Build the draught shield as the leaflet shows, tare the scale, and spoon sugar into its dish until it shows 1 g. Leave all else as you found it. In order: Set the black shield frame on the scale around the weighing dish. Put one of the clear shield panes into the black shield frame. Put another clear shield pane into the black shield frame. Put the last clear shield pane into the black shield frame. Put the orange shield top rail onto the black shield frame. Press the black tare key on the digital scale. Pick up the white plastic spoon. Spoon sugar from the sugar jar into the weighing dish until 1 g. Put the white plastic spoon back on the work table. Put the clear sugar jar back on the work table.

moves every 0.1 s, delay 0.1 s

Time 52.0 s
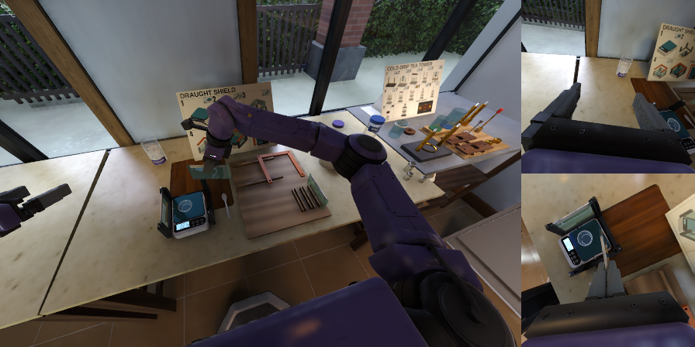C549 R451608347458591497494501600006e556572324 L359592316494542590600500506094e423512252 E484549

R437508503501479501500
R446513503501486501500
R461516503502492501500
R474514503
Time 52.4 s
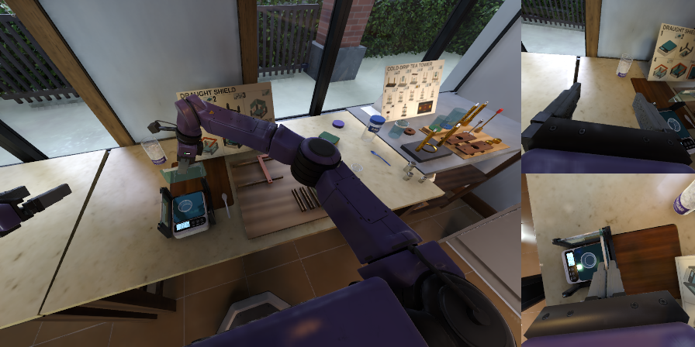C549 R430611348460591486470501595006e529570319 L359592316494542590600500506094e423512252 E484549

R487509503
hold
R499502502
R500501501
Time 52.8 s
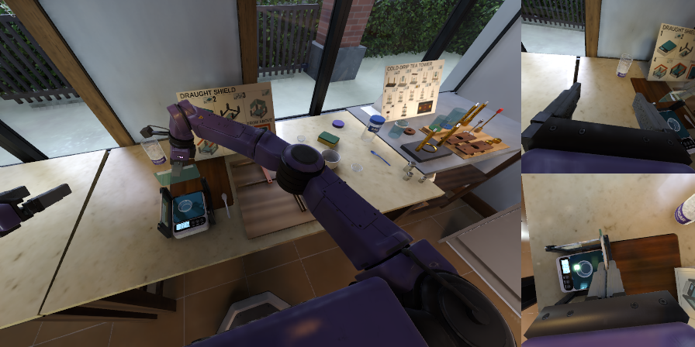C549 R425614348460591487468500595006e519571314 L359592316494542590600500506094e423512252 E484549

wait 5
R500500500
R500502499499501500500
R500504499
R500506499
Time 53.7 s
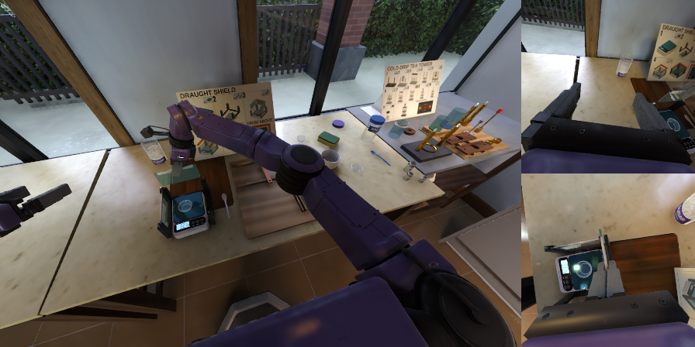C549 R424615348460591487469500595006e519571314 L359592316495542590600500506094e423512252 E484549

R501506500
R501507500
R500507500
R500507500
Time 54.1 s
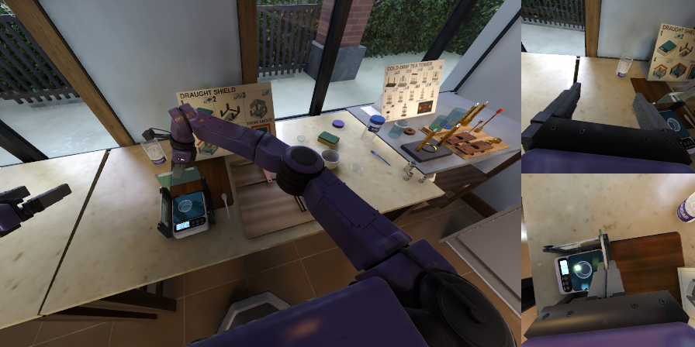C549 R425617348460591487469500595006e520573314 L359592316495542590600500506094e423512252 E484549

R500507500
R500507500
R501506500
hold
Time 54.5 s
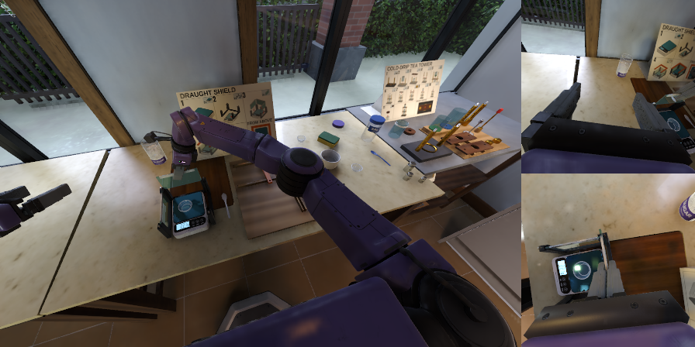C549 R424619348460591487469500595006e520574314 L359592316495542590600500506094e423512252 E484549

hold
hold
R500508500
R500517500
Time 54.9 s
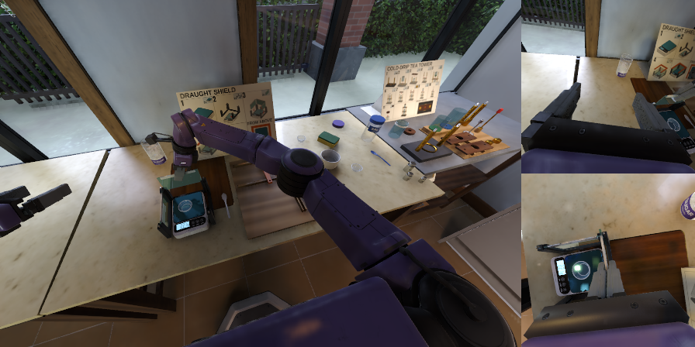C549 R425620348460591487469500595006e520575315 L359592316495542590600500506094e423512252 E484549

R500526500
R500530500
R500528500
R500523500
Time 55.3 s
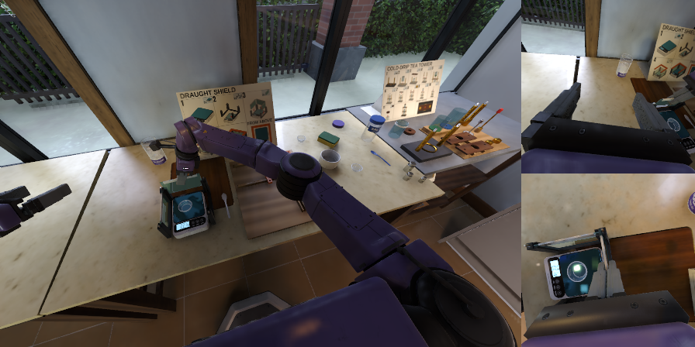C549 R425628348460591487469500595006e520578314 L359592316495542590600500506094e423512252 E484549

R500516500
R500512499
hold
R500503500500500500517
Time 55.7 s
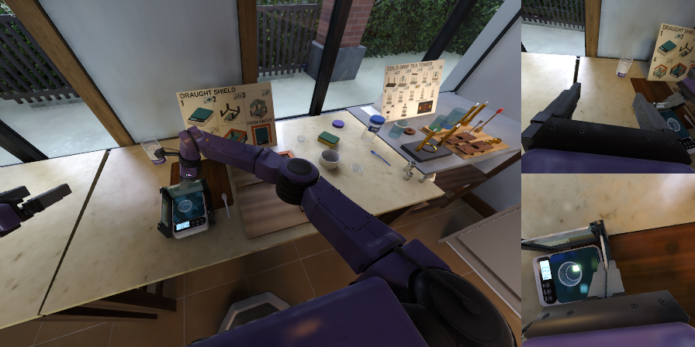C549 R425635348460591487469500595006e520582314 L359592316495542590600500506094e423512252 E484549

hold
hold
hold
R501498500
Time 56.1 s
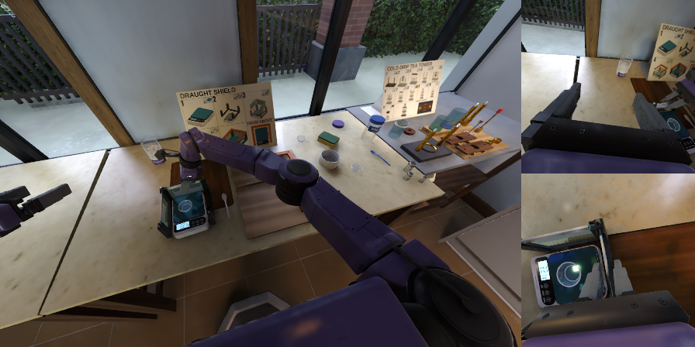C549 R425635348460591487469500595023e519582314 L359592316495542590600500506094e423512252 E484549

R504489501
R509477503
R517462504500501500500
R527454505500504500500
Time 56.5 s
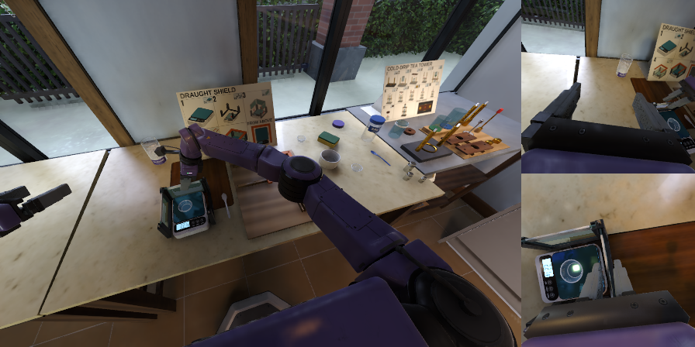C549 R426631349460591487469500595023e521581315 L359592316495542590600499506094e423512252 E484549

R542459502500511500500
R557472498499519500500e574494522 Le501500500
R569485495499525500500e585501517
R576492493499529500500e588503508
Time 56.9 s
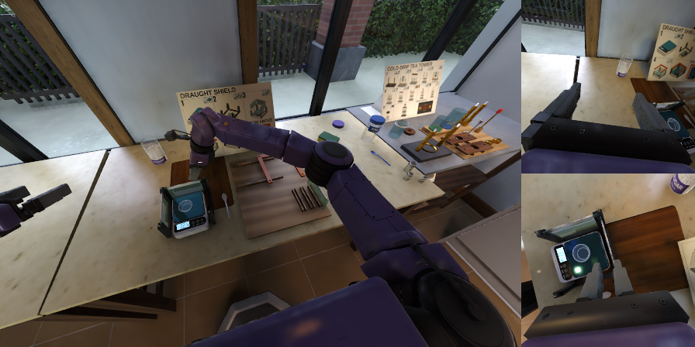C549 R441618349458590493484500599023e539575322 L359592316495542590600499506094e423512252 E484549

R579495492499531499500e585501499
R579497491499531499500e581501491 Le501499500
R579497490499531499500e576499484
R580497491499532499500e573499477 Le501500499
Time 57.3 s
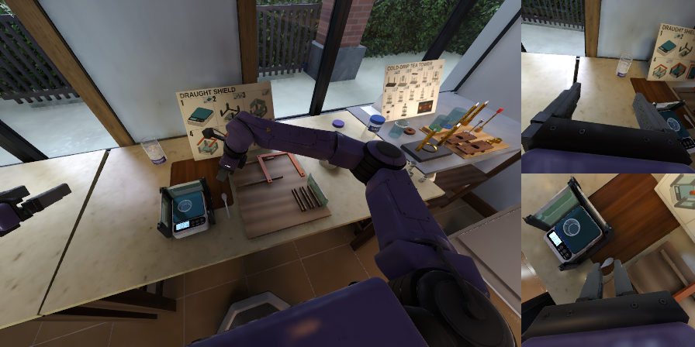C549 R468616347458590509520500598023e568576323 L359592316495542590600499506094e423512252 E484549

R580497491499532499500
R581497491499532499500
R581497491499532499500
R581497491499532499500
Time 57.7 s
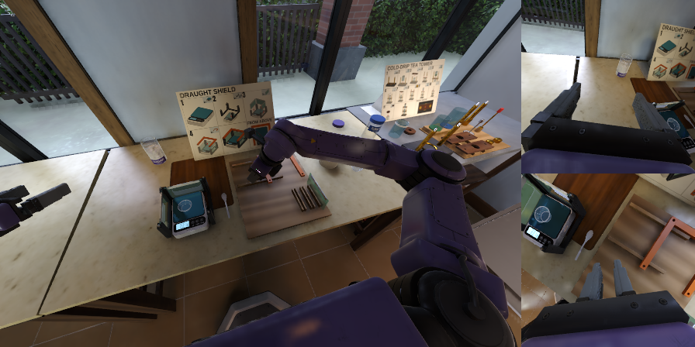C549 R495614344464590523555500583023e593575314 L359592316495542590600499506094e423512251 E484549

R581497490499532499500
R582497490500532499500
R582498490500532499500
R581501491499531499500
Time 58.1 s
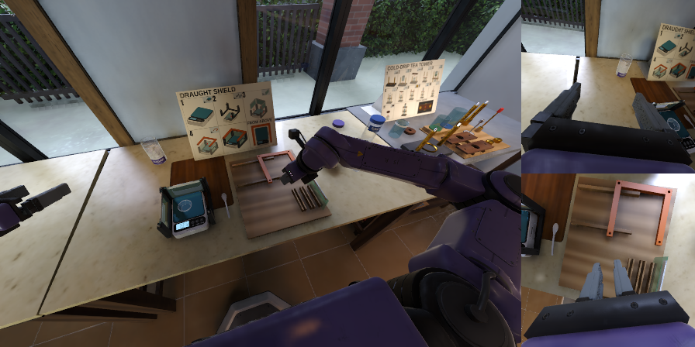C549 R523613341475590535582500557023e613573296 L359592316495542590600499506094e423512251 E484549

R573509496499526499500
R563518501499519499500
R546523505500512499500e512499461
R530522506e506498475
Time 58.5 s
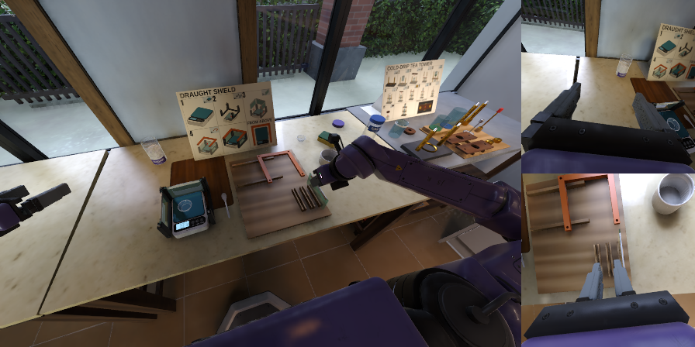C549 R548616340486591540595501531023e625574274 L359591316495542590600500506094e423512252 E484549

R516515504e502498488
Re501500495
hold
hold
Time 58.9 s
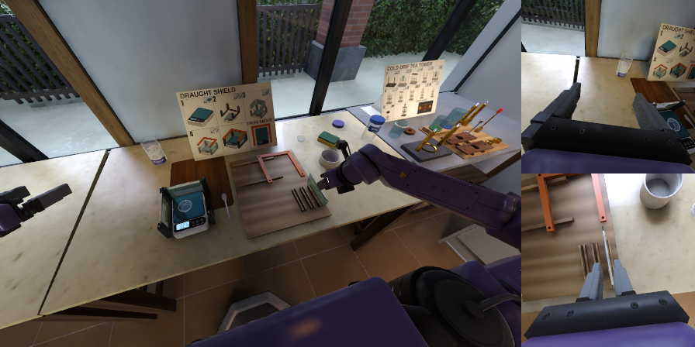C549 R553621341488591541596500528023e627574268 L359592316495542590600499506094e422512252 E484549

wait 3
R498509505
R497519509499500500500
R496527512
R496529513
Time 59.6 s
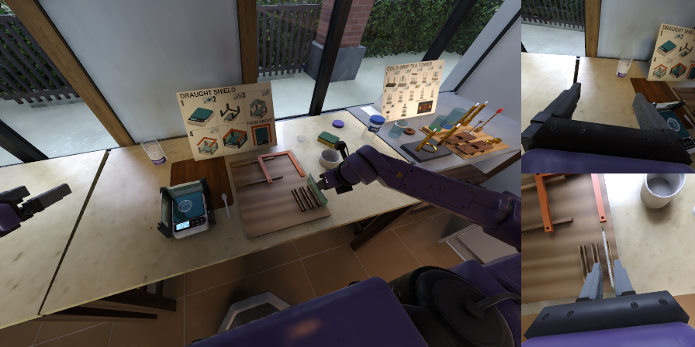C549 R553624342488591541596500528023e626574270 L359592316494542590600500506094e422512252 E484549

R497526512
R497522510
R499514506
R499507502
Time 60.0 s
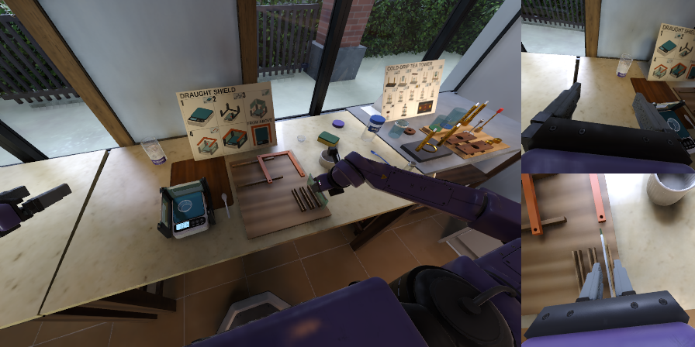C549 R552633347488591540596500528023e625575274 L359592316494542590600500506094e423512252 E484549

hold
R500500500500500501477
hold
R500500500500500500500
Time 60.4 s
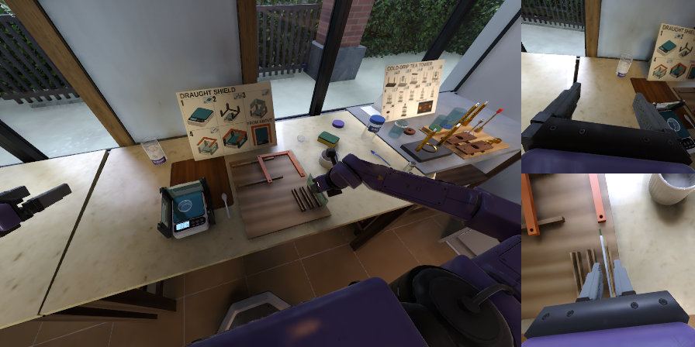C549 R552635347488591540596500528018e625575275 L359592316494542590600500506094e422512252 E484549

hold
hold
hold
R500489500
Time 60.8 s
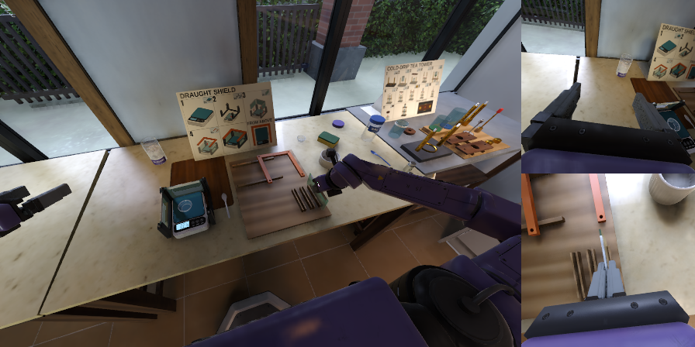C549 R552635347488591540596500528006e625575275 L359592316495542590600500506094e422512252 E484549

R500477500
R500461500
R496450500
R481445498
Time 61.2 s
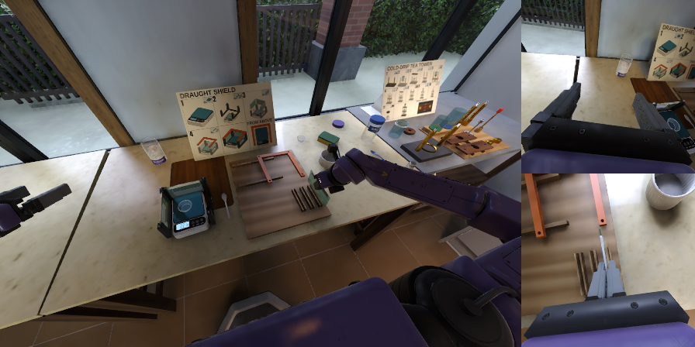C549 R552629347488591540596500528006e625575274 L359592316494542590600500506094e422512252 E484549

R463448497
R444463495500499500500
R431480494e464497563
R424492493e454499566
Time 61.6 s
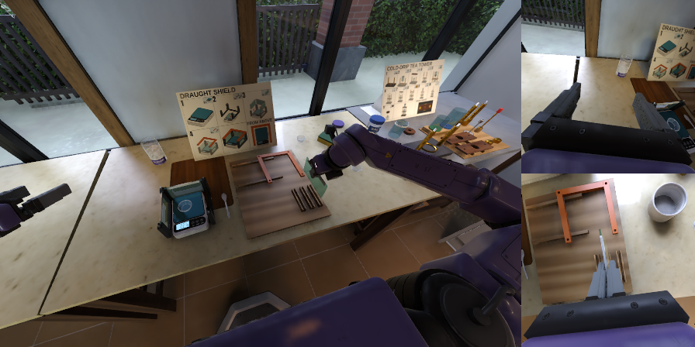C549 R541611346488591540596500528006e620573284 L359592316494542590600500506094e422512252 E484549

R422497493e445500564
R421498493501499500500
R421498492
R421497492
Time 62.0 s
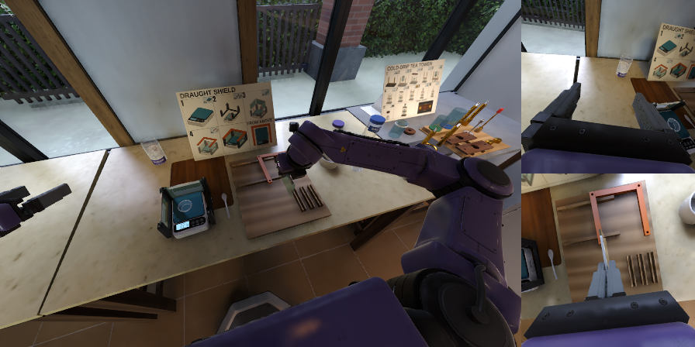C549 R515609344488591540596500528006e603572307 L359592316494542590600500506094e423512252 E484549

R422497492501499501500
R422498493
R422499492500498501500
R423499493e424497512
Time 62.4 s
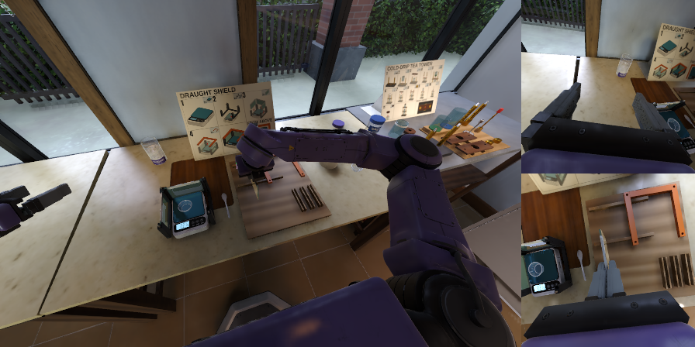C549 R488609342488591540596499529006e577569321 L359592316494542590600500506094e423512252 E484549

R425501493e427502506
R433507494501499501500e434504500
R444513495
R459516497
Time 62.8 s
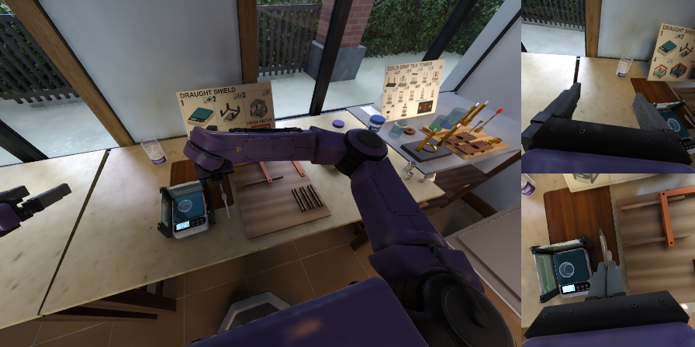C549 R462609339488591540595499530006e552568324 L359592316494542590600500506094e423512252 E484549

R473513498
R486508500
hold
R499501501
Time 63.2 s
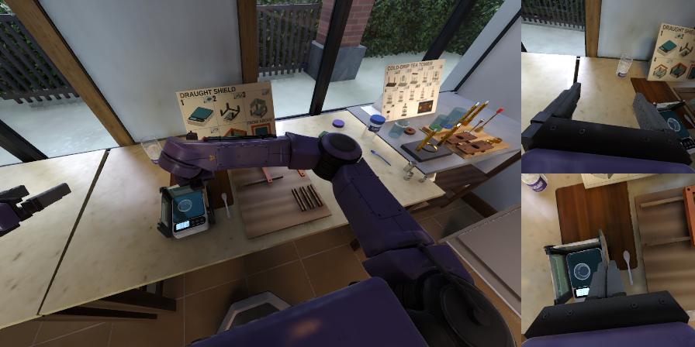C549 R450613338487591540595500531006e540570322 L359592316494542590600500506094e423512251 E484549

hold
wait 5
R500501500
R500503501
R499505501500501500500
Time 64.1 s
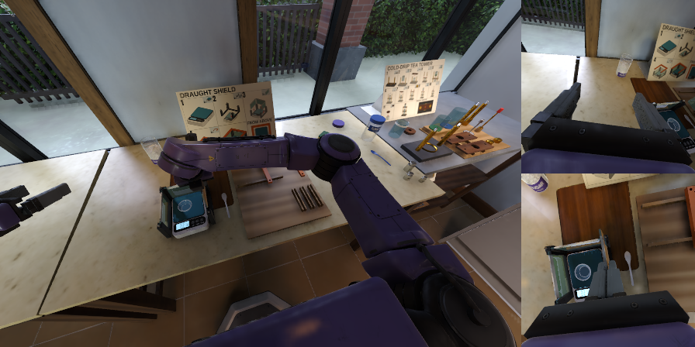C549 R450614338487591540595500531006e540570322 L359592316495542590600500506094e423512252 E484549

R499506500
R500507500
R500507500
R501507500
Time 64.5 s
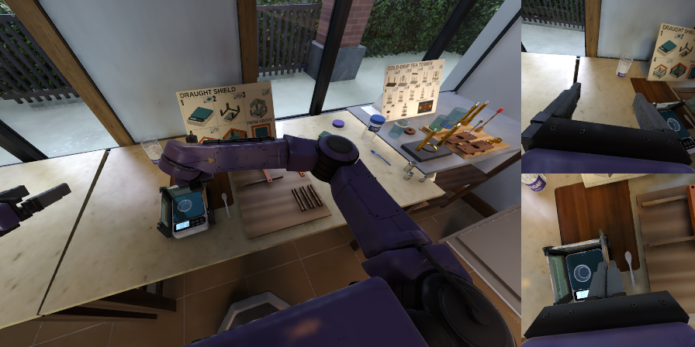C549 R449616338487591541595500530006e540571322 L359592316495542590600500506094e423512251 E484549

R500507500
R500507499
R500507500
R500505500
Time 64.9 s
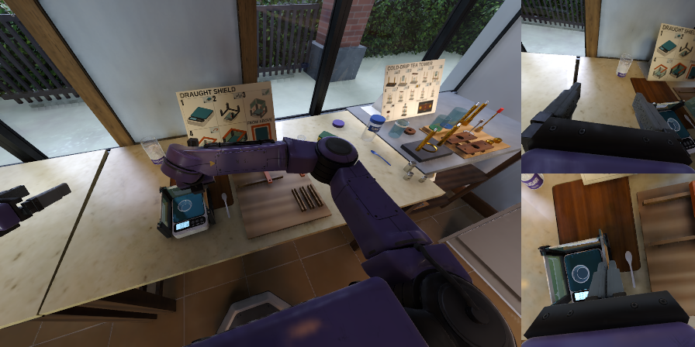C549 R449618338487591540595500530006e540573322 L359592316495542590600500506094e423512251 E484549

R500503500
hold
hold
hold
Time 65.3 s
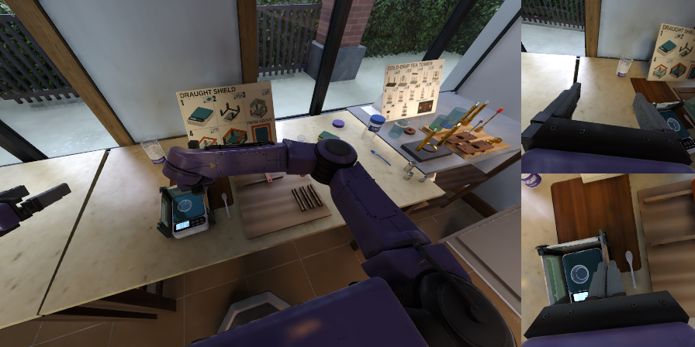C549 R449620338487591540595500530006e540573322 L359592316495542590600500506094e423512252 E484549

R500508500
R500517500
R500526500
R500530500
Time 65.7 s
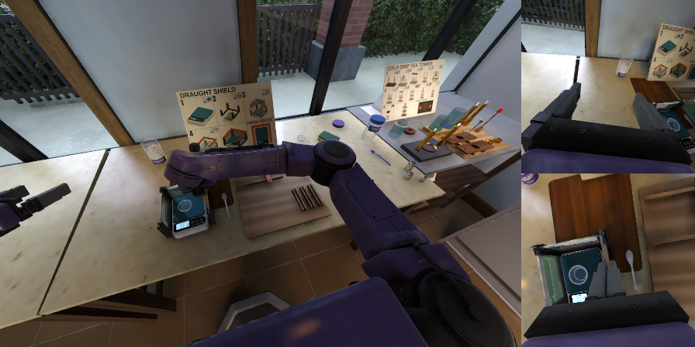C549 R449623339487591540595500530006e540575322 L359592316495542590600500506094e423512252 E484549

R500528500
R500523500
R500517499
R500512499
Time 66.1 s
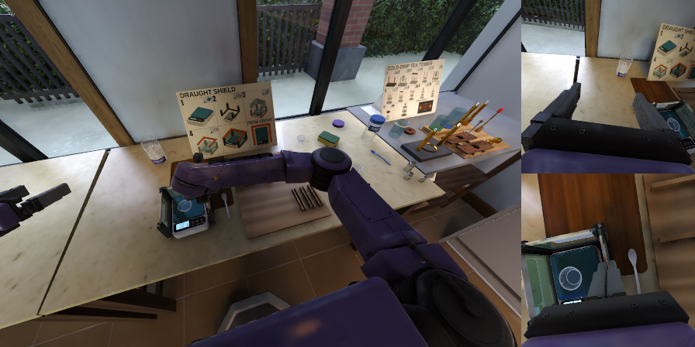C549 R449632338487591540595500530006e540580322 L359592316494542590600500506094e423512251 E484549

R500507500
R500503500500500500517
hold
hold
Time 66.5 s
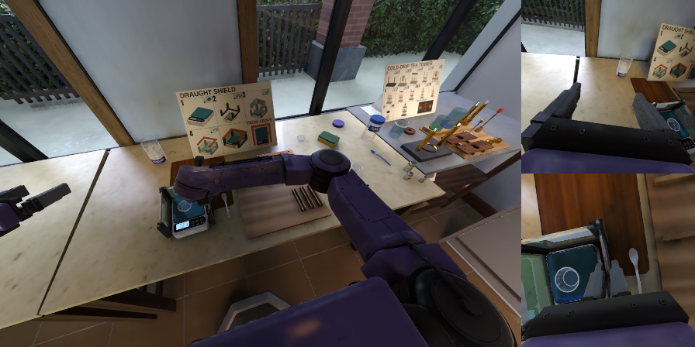C549 R449635338487591540595500530023e540582322 L359592316494542590600500506094e423512252 E484549

hold
R501498499
R502490496
R503479493
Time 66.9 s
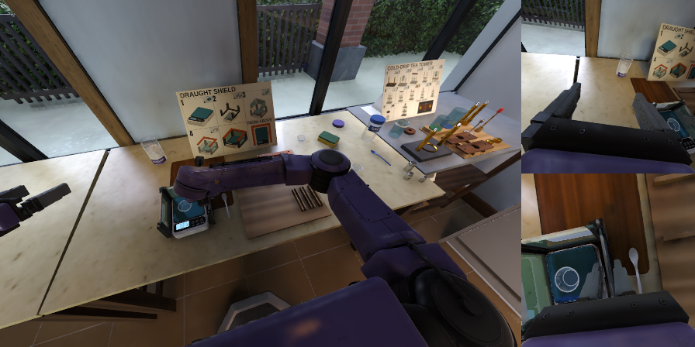C549 R449635338487591540595500530023e540582322 L359592316495542590600500506094e423512252 E484549

R506465488
R512456488
R529460499
R547471516499500500504e548490506
